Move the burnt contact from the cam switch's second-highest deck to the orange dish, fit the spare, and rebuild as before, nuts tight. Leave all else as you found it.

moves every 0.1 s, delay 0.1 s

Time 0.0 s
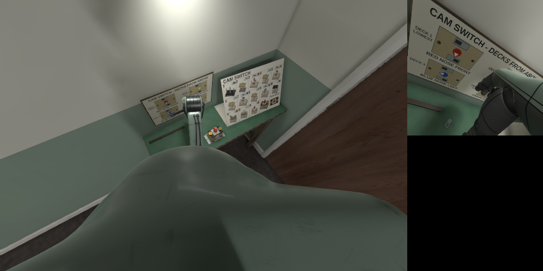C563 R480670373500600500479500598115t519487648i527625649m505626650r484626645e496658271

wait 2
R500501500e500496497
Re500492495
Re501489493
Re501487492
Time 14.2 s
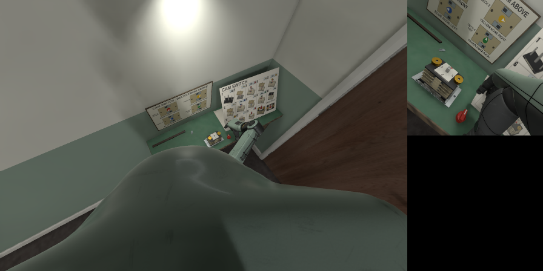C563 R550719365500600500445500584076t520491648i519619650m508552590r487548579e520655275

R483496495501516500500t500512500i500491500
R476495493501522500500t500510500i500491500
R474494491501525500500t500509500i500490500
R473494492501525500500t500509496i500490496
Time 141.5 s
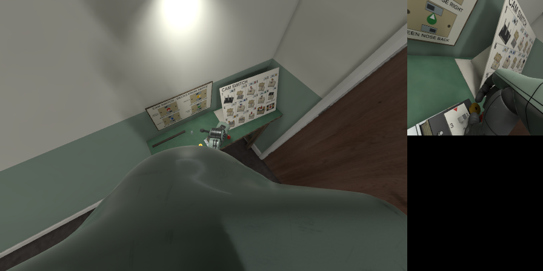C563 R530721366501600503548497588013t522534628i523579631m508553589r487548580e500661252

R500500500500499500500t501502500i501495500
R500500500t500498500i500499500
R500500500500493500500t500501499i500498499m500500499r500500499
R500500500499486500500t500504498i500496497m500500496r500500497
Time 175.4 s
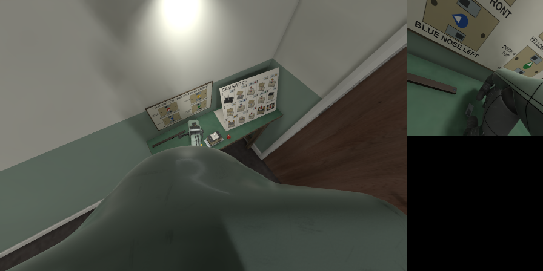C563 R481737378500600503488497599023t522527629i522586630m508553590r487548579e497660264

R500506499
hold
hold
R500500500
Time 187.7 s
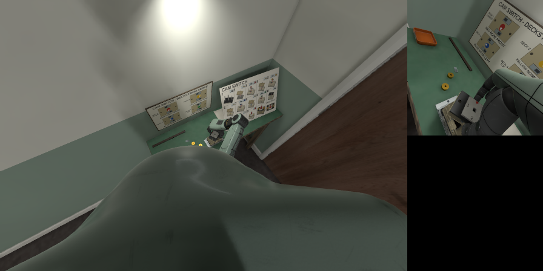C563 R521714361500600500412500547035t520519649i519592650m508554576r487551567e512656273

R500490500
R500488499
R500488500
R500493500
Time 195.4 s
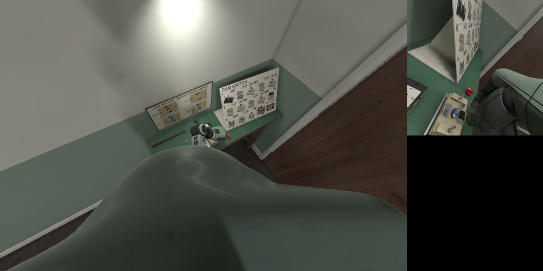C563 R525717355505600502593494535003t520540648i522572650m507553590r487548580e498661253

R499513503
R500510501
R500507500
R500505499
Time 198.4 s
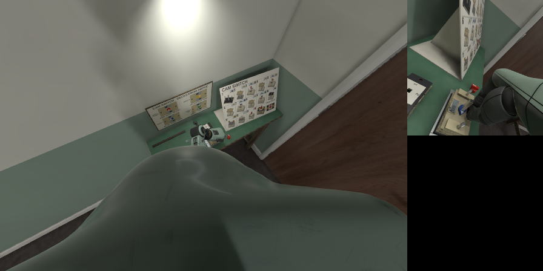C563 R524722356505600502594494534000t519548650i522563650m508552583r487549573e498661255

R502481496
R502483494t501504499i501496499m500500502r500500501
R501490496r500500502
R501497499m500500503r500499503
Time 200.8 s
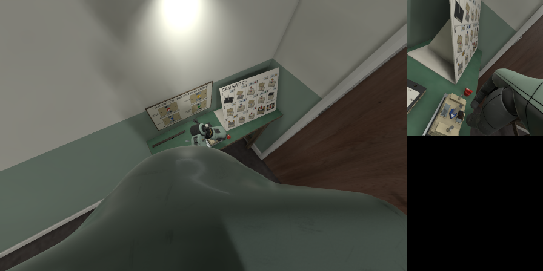C563 R525715355505600502594494534004t519539648i522573650m508552589r487549579e498661253

R500517504
R500515503
R500511501
R500507500
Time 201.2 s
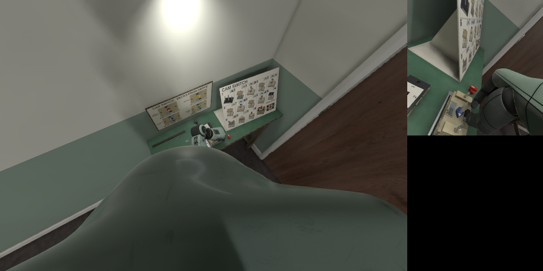C563 R525722356505600502594494534003t520540648i522573650m508552589r487549579e498661255

hold
hold
Ri500499500
Rt500503501i500495500
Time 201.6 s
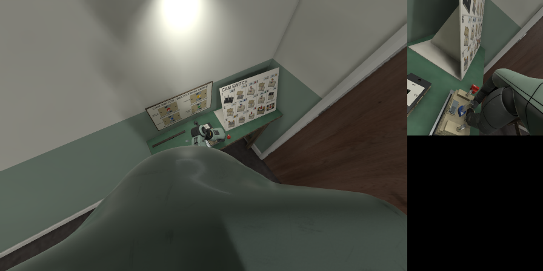C563 R525724357505600502594494534003t520541648i522573650m508552589r487549579e498661255

R499500499
Rt500504500i501494500
R499500499t500506500i501494500
Ri501494500
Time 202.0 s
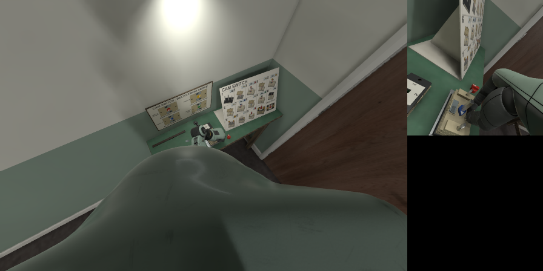C563 R525724356505600502594494534000t520543649i522567651m508552589r487549579e498661255

Rt500503498i500496498
R500501500t500506497i501495497m500500497r500500497
Rt500504498i500498498m500500496
Rr500500496
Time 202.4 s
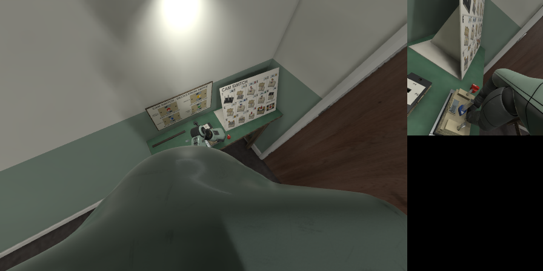C563 R525724356505600502594494534000t520543649i522565651m508552587r487549578e498661255

Rm500500496r500500497
Rr500501497
hold
R500500500
hold
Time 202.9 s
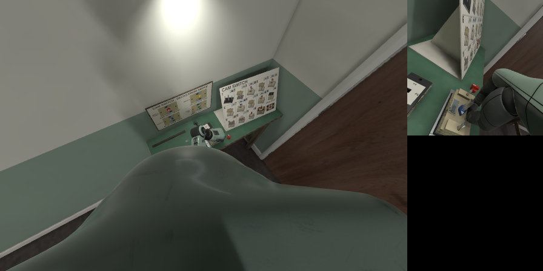C563 R525724356505600502594494534000t520543649i522566650m508552583r487550573e498661255

R500499500
hold
R500499500
R500497500
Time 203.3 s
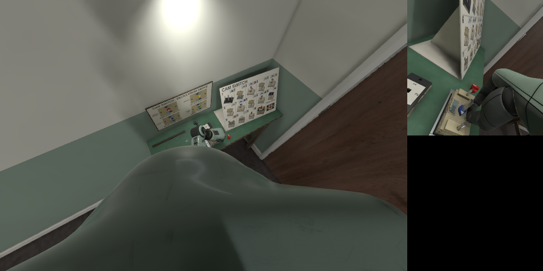C563 R525723356505600502594494534000t520543649i522566650m508552583r487550573e498661255

R500489500
R500482499
R501481496
R502483494
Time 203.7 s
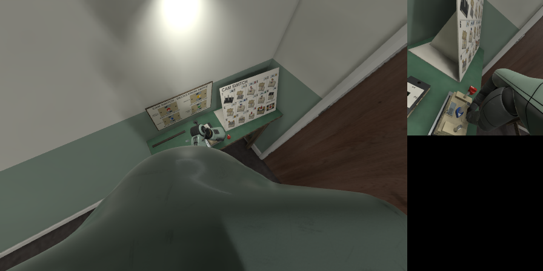C563 R525719356505600502594494534000t520543649i522566650m508552583r487550573e498661254

R502490496
hold
R500500500
hold
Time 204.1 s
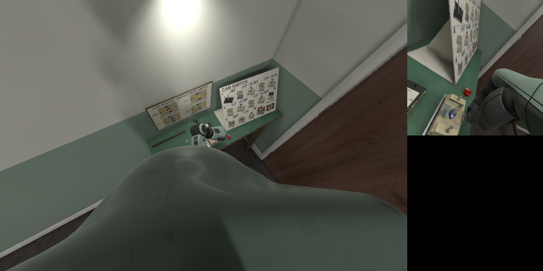C563 R525714354505600502594494534000t520543649i522566650m508552583r487550573e498661253

R499500500
R496500498
R492501496500499500500
R486501494
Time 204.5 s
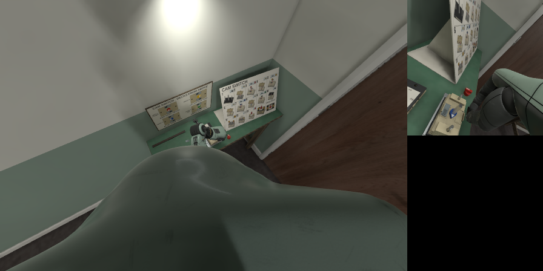C563 R524714354505600502594494534000t520543649i522566650m508552583r487550573e498661252

R482502493500498501500
R477502490500497501500
R473502488500497500500
R468503486499496500500
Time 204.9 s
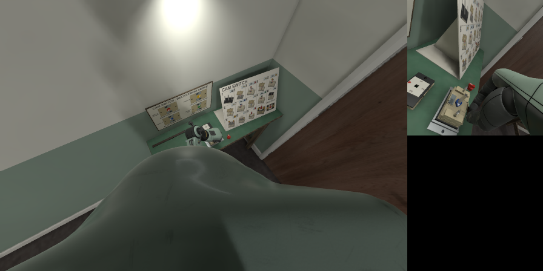C563 R516715351505600502593495537000t520544649i522566650m508552583r487550573e498661248

R464503485499496500500
R461503484500496501500
R460504483500495501500
R460504483499495501500
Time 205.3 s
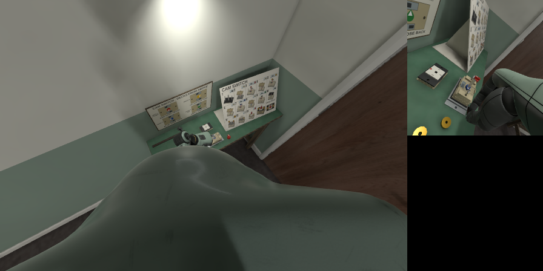C563 R501716344506600503590494543000t520544649i522566650m508552583r487550573e499661244

R459504483499495501500
R459504483499495501500
R460504483499496501500
R459504483499496501500
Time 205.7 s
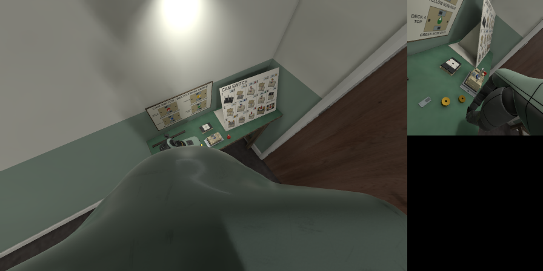C563 R483718337506600503587493549000t520544649i522566650m508552583r487550573e500661243

R459504483499495501500
R459504483499495501500
R460503484499495502500
R461503484499496501500
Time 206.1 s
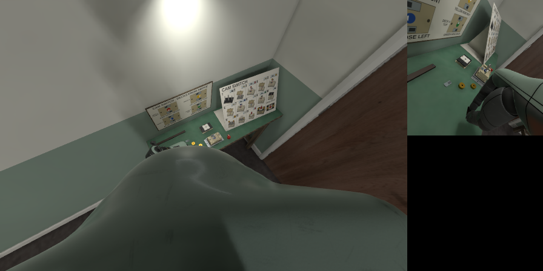C563 R464719329506600504583493555000t520544649i522566650m508552583r487550573e499661245

R463503484499496501500
R466503486499496501500
R471503489499497501500
R476502491499497501500
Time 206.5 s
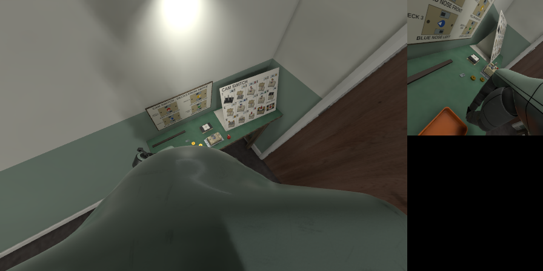C563 R448721322505600504579493560000t520544649i522566650m508552583r487550573e494661248

R481501492
R486501494499499501500
R490501496499499501500
hold
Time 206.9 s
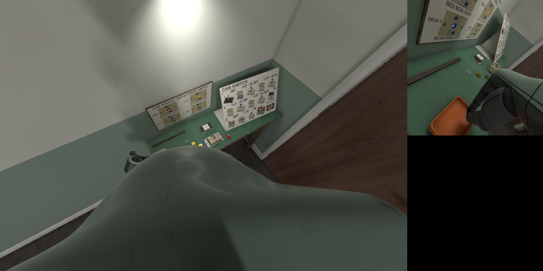C563 R439721319504600504578494563000t520544649i522566650m508552583r487550573e490661250

hold
hold
R498507501
R495514502
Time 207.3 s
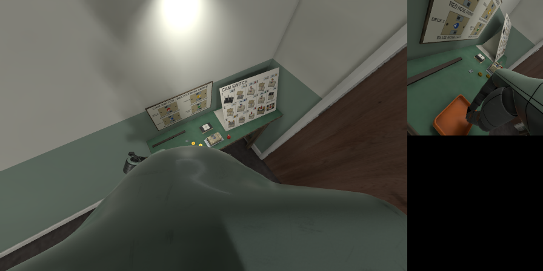C563 R438722318504600503577495563000t520544649i522566650m508552583r487550573e489661251

R493519502
R493521502
R496518501
R499511500
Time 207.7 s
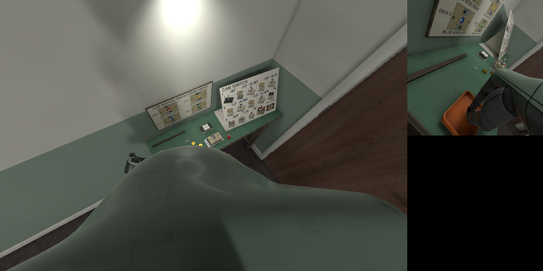C563 R436730319504600503577495563000t520544649i522566650m508552583r487550573e486660252

R500505500
hold
hold
R500500500500499500500
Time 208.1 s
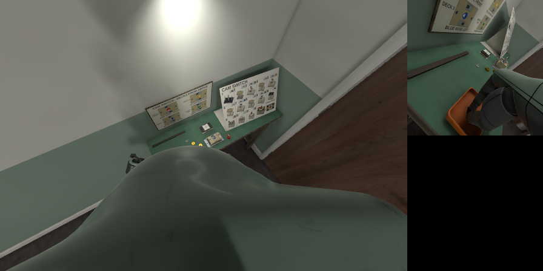C563 R435733319504600503577495563000t520543649i522566650m508552583r487550573e485660253

Rt500503499i500498499m500500501r500499501
Rt500499500i500503500m500500503r500499504
R500499500t500497500i499505500m500502504r500499506
R500492500i499506500m500501504
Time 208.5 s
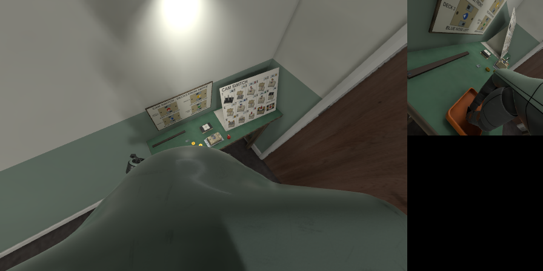C563 R435733319504600503577495564000t520544649i522567650m508552584r487549575e486660253

R500484501500501500500i499504500
R504481504500503500500r500500501
R510483510500505499500m500499501
R521489521501509499500m500499501
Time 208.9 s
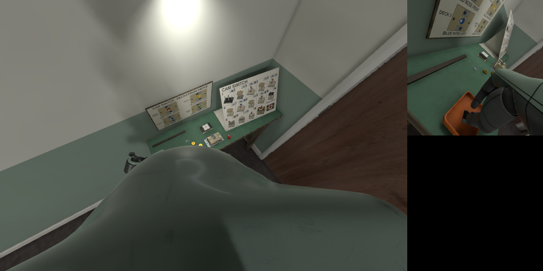C563 R436727320504600503578495562003t519541649i521572650m508553588r487548579e486660252

R529494531501512499500m500499501
R534497537500514499500
R536498539501515499500
R537500539501516498500
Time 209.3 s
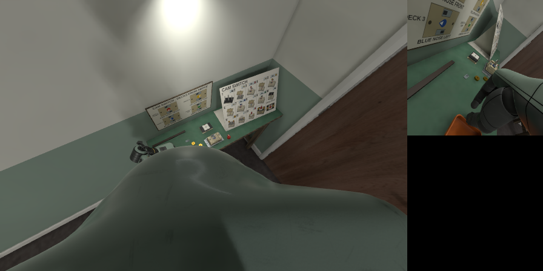C563 R448723332505600502587494548003t519541649i521572650m508552589r487548580e485660257

R536501538501516498500
R535502537501515498500
R533502534501513498500
R525501527501510499500
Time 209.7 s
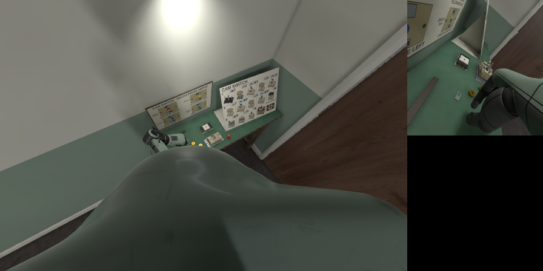C563 R464724349507600501596493526003t519541649i521572650m508552589r487548580e482658267

R516501518501507499500
R508501508
hold
hold
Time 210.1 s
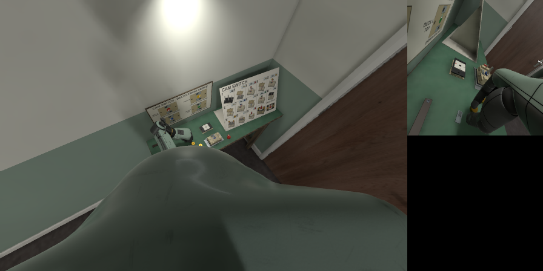C563 R472724357508600501599492515003t519541649i521572650m508552589r487548580e481655274

hold
R500505501t500498500i500501500
R499511503
R498516504t500499500
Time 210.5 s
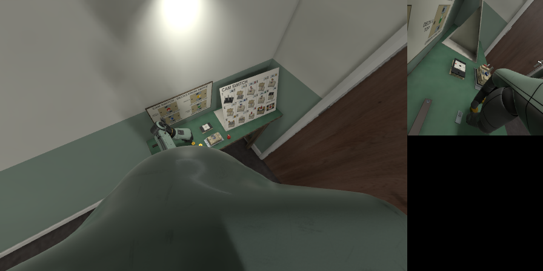C563 R472725357509600501598491515003t519540649i521572650m508552589r487548580e481655275

R498518504
R499515504
R500510502
R500505500
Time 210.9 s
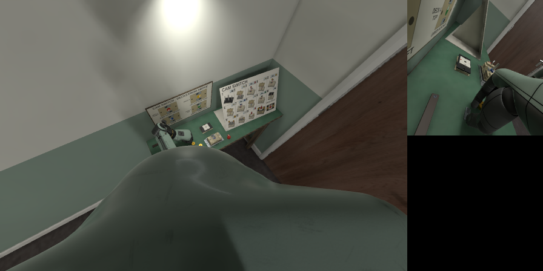C563 R472733359509600501598491515005t519539649i521573650m508552589r487548580e479654278

hold
hold
R500500500500499500500t500502500i500499500
Rt500506500i500496500
